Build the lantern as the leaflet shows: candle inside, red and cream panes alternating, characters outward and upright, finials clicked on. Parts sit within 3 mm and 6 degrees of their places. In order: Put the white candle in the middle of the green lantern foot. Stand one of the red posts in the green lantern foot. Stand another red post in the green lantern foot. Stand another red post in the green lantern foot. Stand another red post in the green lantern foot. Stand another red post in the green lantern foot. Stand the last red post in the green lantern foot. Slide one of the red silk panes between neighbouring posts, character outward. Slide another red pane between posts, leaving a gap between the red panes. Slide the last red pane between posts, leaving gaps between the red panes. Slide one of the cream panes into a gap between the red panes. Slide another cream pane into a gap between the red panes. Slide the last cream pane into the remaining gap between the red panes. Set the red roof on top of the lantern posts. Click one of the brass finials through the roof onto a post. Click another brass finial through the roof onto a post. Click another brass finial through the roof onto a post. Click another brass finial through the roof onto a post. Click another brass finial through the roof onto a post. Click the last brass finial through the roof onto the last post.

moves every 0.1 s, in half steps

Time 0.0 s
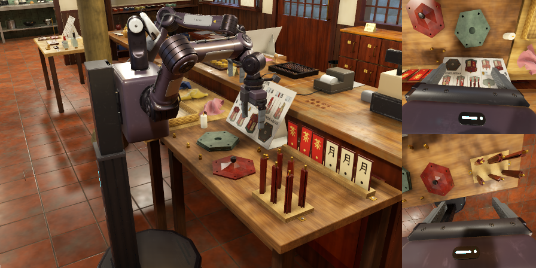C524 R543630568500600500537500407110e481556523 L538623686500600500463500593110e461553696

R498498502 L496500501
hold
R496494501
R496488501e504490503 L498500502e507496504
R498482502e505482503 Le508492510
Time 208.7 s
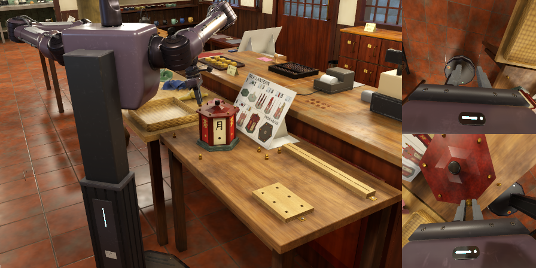C524 R495650678520598495480499402014e520544630 L367633696501600500583500555036e312553650

R501512497
R501510497
R500510496
R500512496
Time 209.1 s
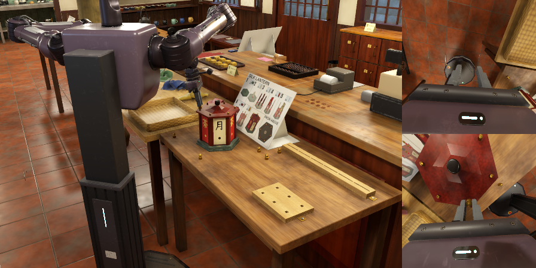C524 R495652678520598496480500402014e520546631 L367633696501600500583500555036e312553650

R501512497
R502512499
R501512497
R503518496
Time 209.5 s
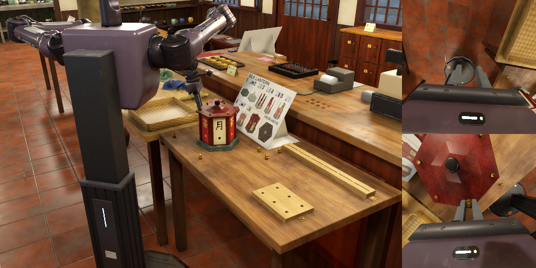C524 R495654678520598496480500402014e519547631 L367633696501600500583499555036e312552650

R503524496
hold
hold
hold
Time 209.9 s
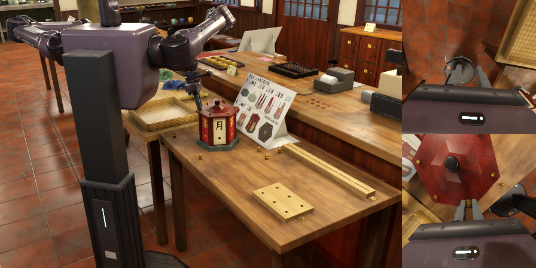C524 R495655678520598496480500402014e519548632 L367633696501600500583499555036e312552650

hold
R504510494
R504502494
R503496496
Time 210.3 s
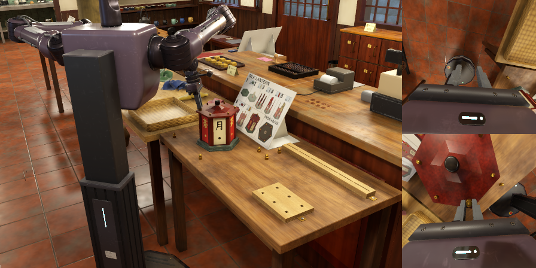C524 R495655678520598496480500402014e520547631 L367633697501600500583500555036e312552650

R502492495
hold
R500492496
hold
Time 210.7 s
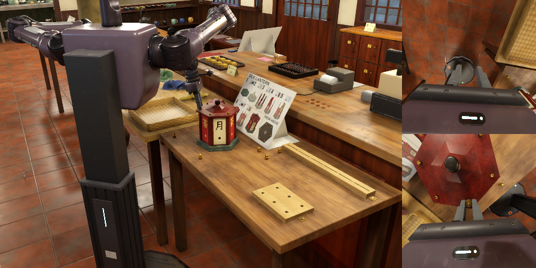C524 R495654678519598496480500402014e520547631 L367633696501600500583500555036e312553649

hold
hold
R501502497
R501506497500500500518
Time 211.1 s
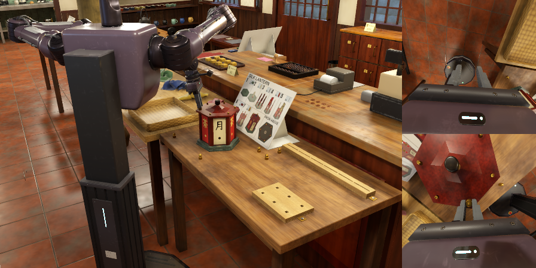C524 R495654678519598496480500402014e520547631 L367633696501600500583500555036e312553650

hold
hold
hold
hold
hold
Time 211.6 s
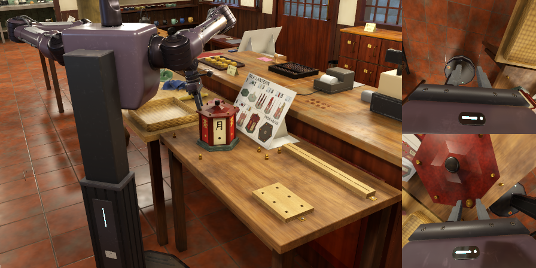C524 R495655678519598496480500402032e520547631 L367633696501600500583500555036e312553650

R501496497
R502480495
R500462491500502500500
R494462476500510500500
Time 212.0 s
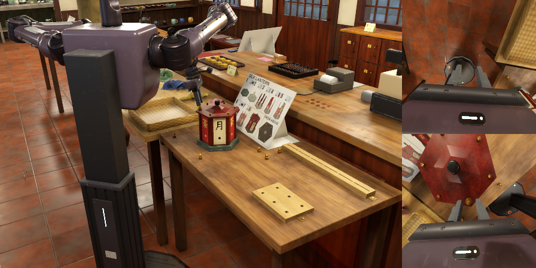C524 R494649677519598495478500402032e520545630 L367633696501600500583500555036e312553650

R490472458500518500500
R486488446502524504500
R485508436502528508500
R487526430504528512500
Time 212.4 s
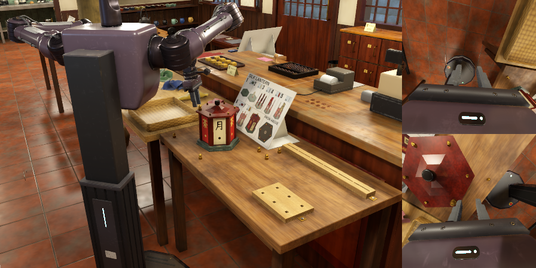C524 R491649665515599493460500408032e526544625 L367633696501600500583499555036e312553650

R488540432506528512500
R490556433506528512500
R494570436505528511500e535542473
R499576442507526510500e537556467
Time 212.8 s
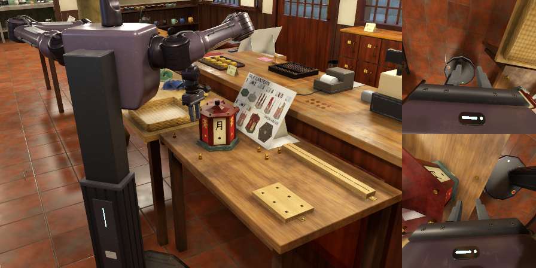C524 R489662651505600496441500419032e536553618 L367633696501600500583499555036e312553650

R504578446507524510500e542572456
R512582449506522508500e531562464
R516582456505520504500e520556469
R515576468503516501500e512562476
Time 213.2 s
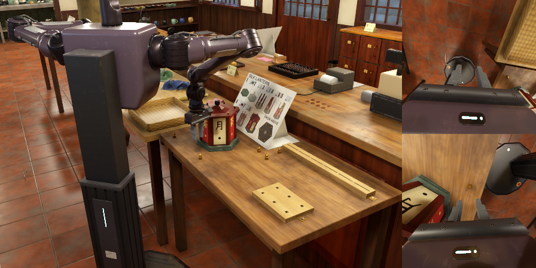C524 R492681641500600500429500430032e543567609 L367633696501600500583499555036e312552650

R512568476500510500500
R511552486500506500500
R509536491501504502500
R504518494501502502500
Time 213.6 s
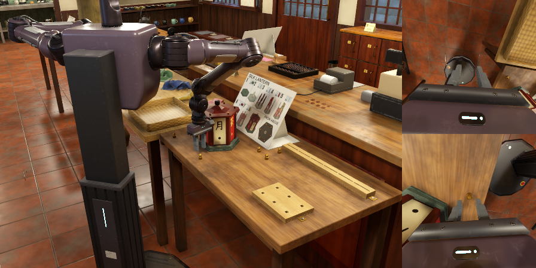C524 R494691638499600499425499433032e543575607 L367633696501600500583500555036e312553650

hold
R501500497
hold
R499502498
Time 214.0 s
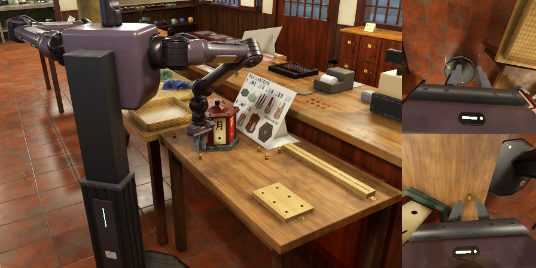C524 R494692638499600500425499433032e543575607 L367633696501600500583500555036e312553650

R499516498
R497530499e490526507
R499534498e493534499
R499528498e495528498
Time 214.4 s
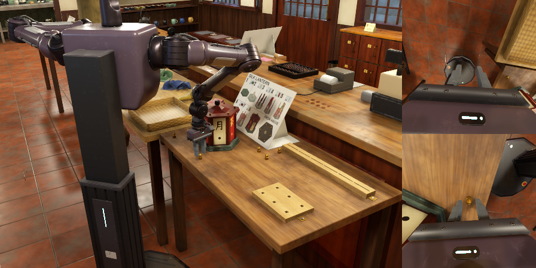C524 R493698638500600499425499433032e542580607 L367633696501600500583500555036e312553650

R501516497
hold
hold
R499498498500500500474
hold
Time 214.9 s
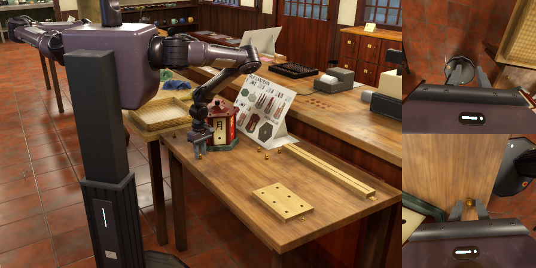C524 R493700638499600500425499433032e542582607 L367633696501600500583500555036e312553650

hold
hold
hold
hold
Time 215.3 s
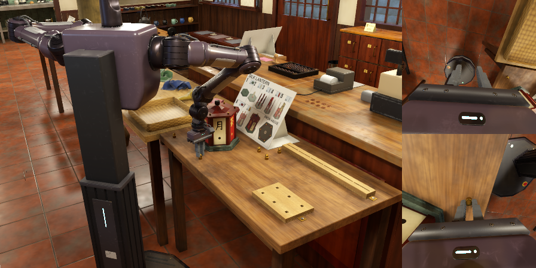C524 R493699638499600500425499433014e542582607 L367633696501600500583500555036e312553650

hold
R501490497
R501478497
R502476499
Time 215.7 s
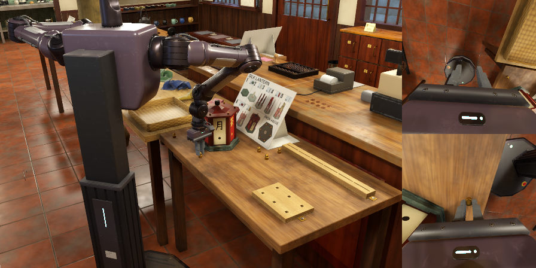C524 R493697638499600500425499433014e543581606 L367633696501600500583500555036e312553650

R500480500
R501488497
R501496497
hold
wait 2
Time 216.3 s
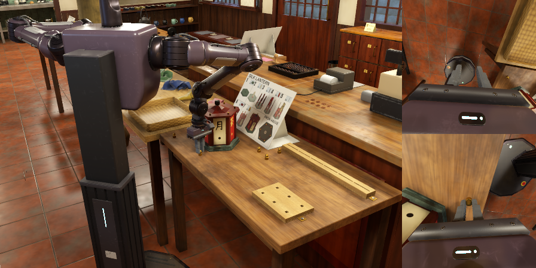C524 R493695638499600500425499433014e543579606 L367633696501600500583500555036e312553650

R501474497
R502446499
R503424501
R505410502
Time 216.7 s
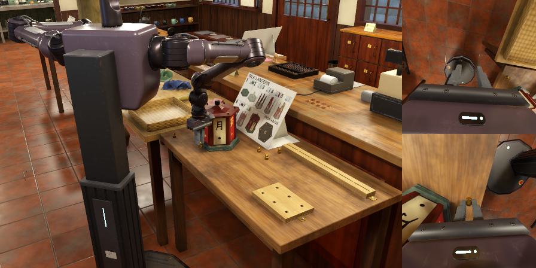C524 R494682639499600500425500433014e546574603 L367633696501600500583500555036e312553650

R511402508
R520400517
R527404531e503450489
R532410544
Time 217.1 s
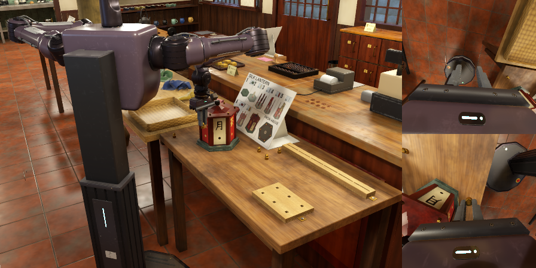C524 R498660644499600500425500433014e548564598 L367633696501600500583500555036e312553650

R533418555
R530430559e488456520
R525450557e482450530
R522468552e478454532
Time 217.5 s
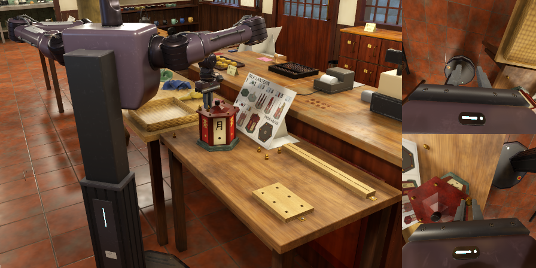C524 R504647657499600499425499433014e546554601 L367633696501600500583500555036e312552650

R515494533502500499500
R509510513
R505512502
hold
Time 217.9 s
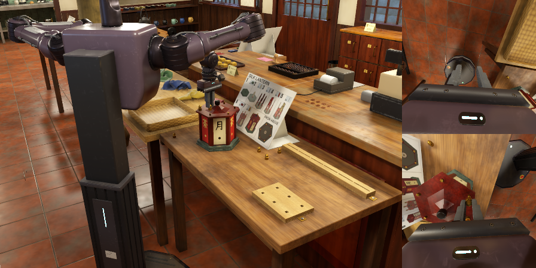C524 R506648661500600500425500434014e545552603 L367633696501600500583500555036e312553650

hold
hold
R499508498
R500516496
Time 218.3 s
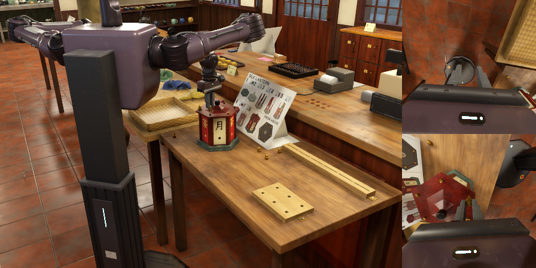C524 R506649661500600500425500434014e545552604 L367633696501600500583500555036e312553650

R500516496
R501512497
R501512497
R499512498
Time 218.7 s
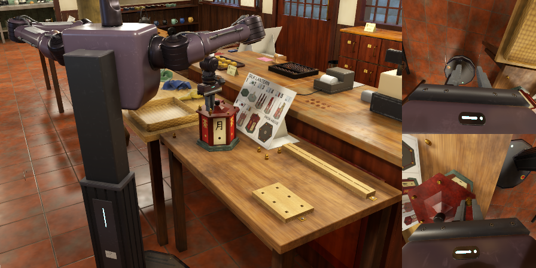C524 R506653660500600500425500434014e545554604 L367633696501600500583500555036e312553650

R499512498
R501512497
R501514497
R501516497
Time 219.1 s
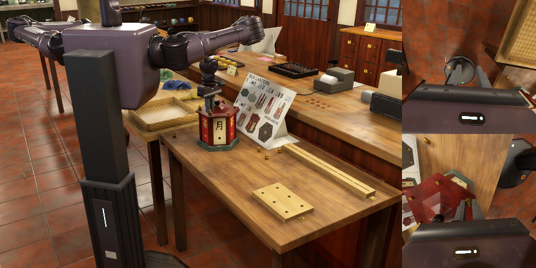C524 R506654661500600500425500433014e544555605 L367633696501600500583499555036e312552650

R501522497
R503524496
R503522496
hold
hold
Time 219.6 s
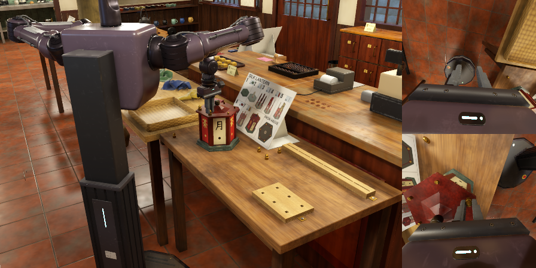C524 R506655661500600501425500433014e544555606 L367633696501600500583499555036e312552650

R504520494
R504512494
R504504494
R502498495
R500492496
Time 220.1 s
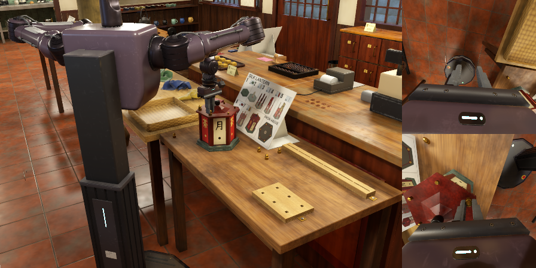C524 R506655661500600500425500433014e544555605 L367633697501600500583500555036e312553650

R500492496
hold
hold
hold
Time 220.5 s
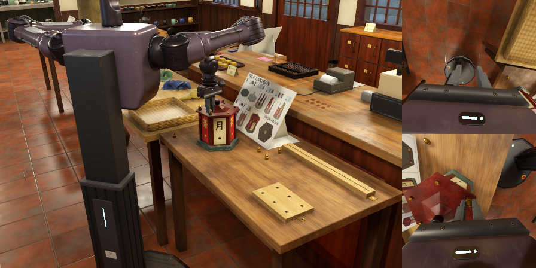C524 R506654661500600500425500434014e545555605 L367633696501600500583500555036e312553649

R501494497
R501490497
hold
hold
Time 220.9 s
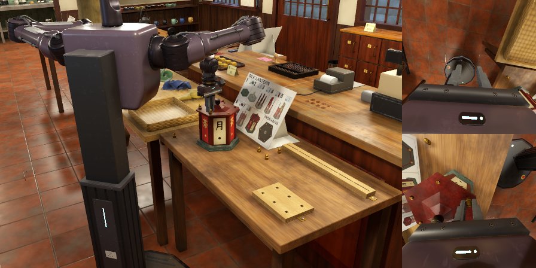C524 R506654661500600500425500434014e545555604 L367633696501600500583500555036e312553650

hold
R500504496
R500510496500500500518
R501508497
hold
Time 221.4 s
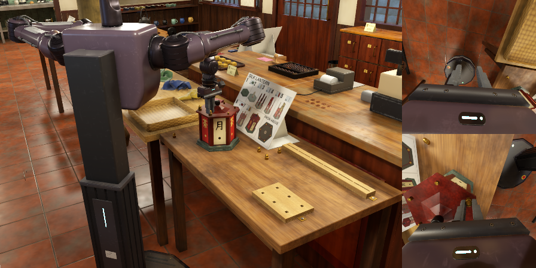C524 R506655661500600500425500434014e545555605 L367633696501600500583500555036e312553650

hold
hold
hold
R499496498
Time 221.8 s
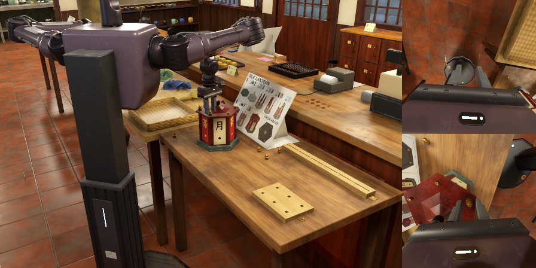C524 R506655661500600500425500434032e545555605 L367633696501600500583500555036e312553650

R501478497
R508460494500504500500
R525464483500512500500
R545480474500522500500e513490464
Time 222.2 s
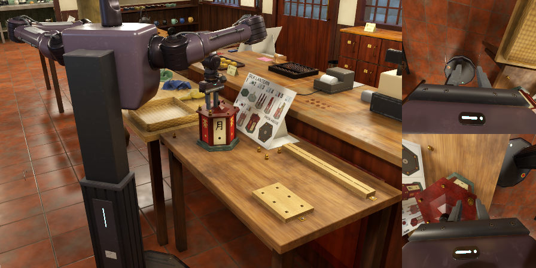C524 R510649659500600500421500439032e546553601 L367633696501600500583500555036e312553650

R563498470500530500500e517500455
R577510470500534500500
R582526471500536500500
R582538476500536500500
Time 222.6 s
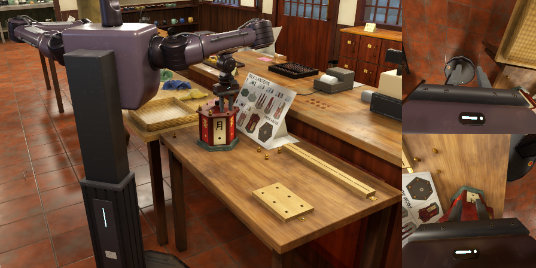C524 R527652653499600500408499462032e550555589 L367633696501600500583500555036e312552650

R578554480500534500500
R575568484499532498500
R570576487499530498500
R565578491502528499500
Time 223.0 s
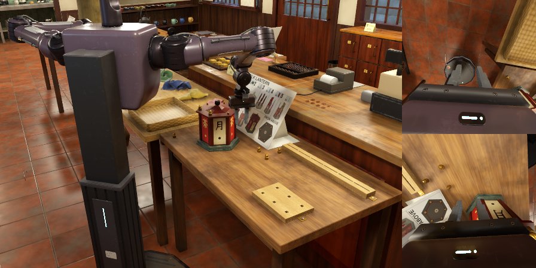C524 R544668650500600499401500485032e552562586 L367633696501600500583500555036e312552650

R564578494502528499500
R565578496500528500500
R560572498500526500500
R553564502502524499500
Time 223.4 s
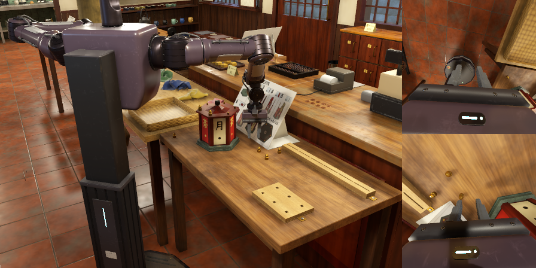C524 R558685649499600499400499507032e551569590 L368633696501600500583500555036e312553650

R539548502502518499500
R526534502502512499500
R513516503
R502502499
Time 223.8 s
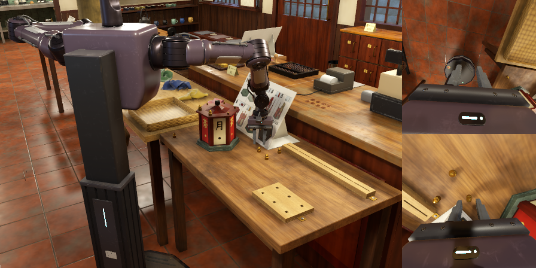C524 R563692650499600500401499514032e549574594 L368633696501600500583500555036e312553650

hold
hold
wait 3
R497498499
hold
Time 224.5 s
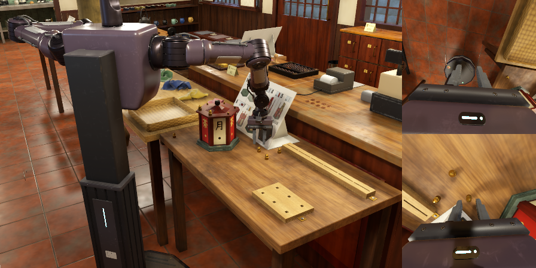C524 R563692650500600500401500514032e549574594 L367633696501600500583500555036e312553650

hold
hold
R500514500500502500500
R502530499
R501534497
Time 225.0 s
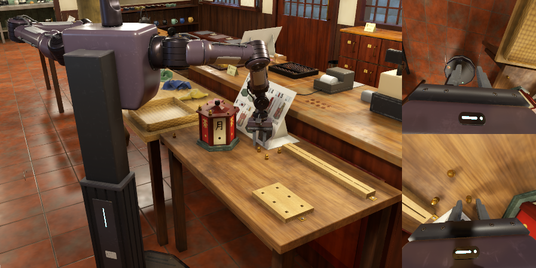C524 R563695650499600500401500515032e548576596 L367633696501600500583500555036e312553650

R499528498
R498516496
hold
hold
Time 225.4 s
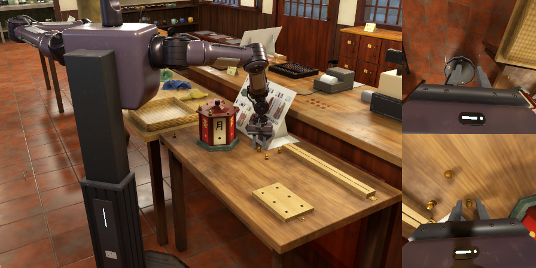C524 R563700650499600500401499515032e547578598 L368633696501600500583500555036e312553650

R499498498500500500474
hold
R499498498
hold
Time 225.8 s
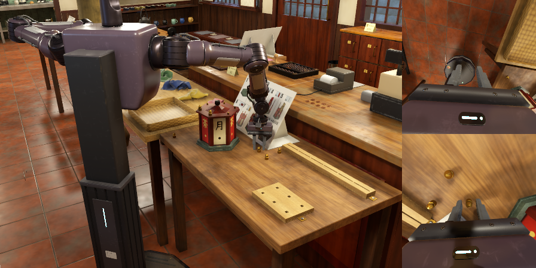C524 R563700650499600500401499515026e547578598 L367633696501600500583500555036e312553650

hold
hold
R499496498
R499488498
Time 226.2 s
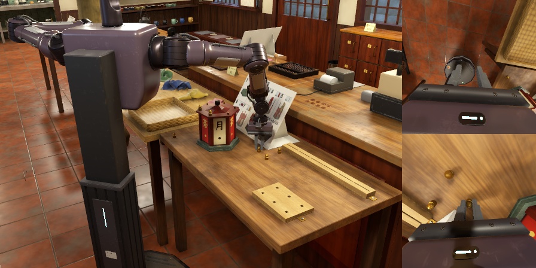C524 R563699650499600500401499515014e547578598 L367633696501600500583500555036e312553650

R499478498
R499476498
R499478498
R499486498
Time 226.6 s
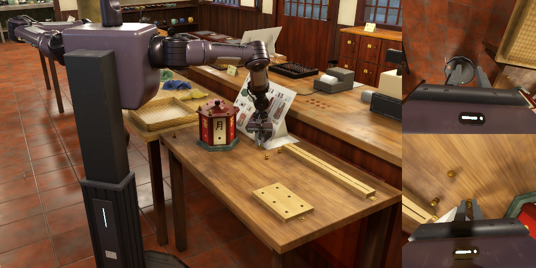C524 R563695650499600500401500515014e548576596 L367633696501600500583500555036e312553650

hold
hold
R491478509
R481454521
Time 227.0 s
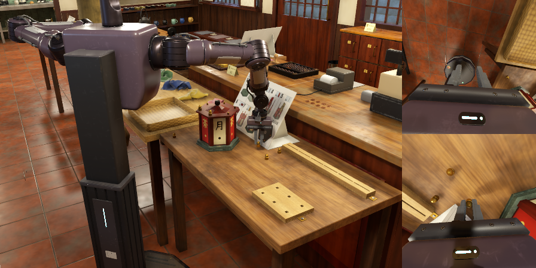C524 R562691652499600500401499515014e549575595 L368633696501600500583500555036e312553650

R474434532
R469420536
R467412542
R467412544
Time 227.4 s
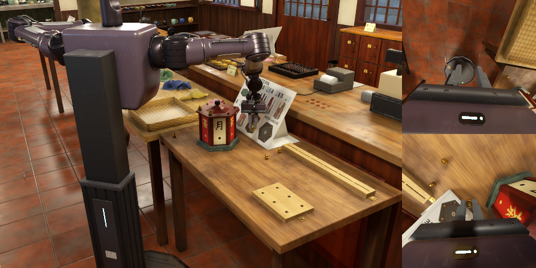C524 R555674661500600500401500515014e549568596 L367633696501600500583500555036e312553650

R466410547
R467410549
R466414551
R460420554
